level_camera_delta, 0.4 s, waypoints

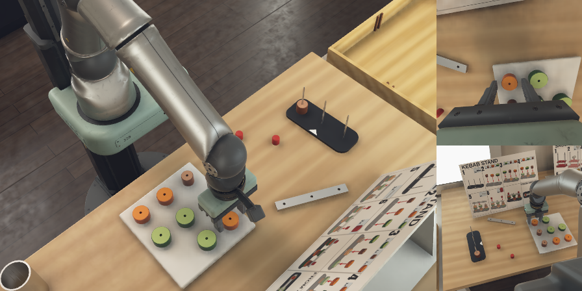R -37 922 473, 0 100 0, -76 0 -65, 52. Camera 1781, -5 81 58, 100 7 0

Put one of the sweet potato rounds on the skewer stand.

R500508500500500500478
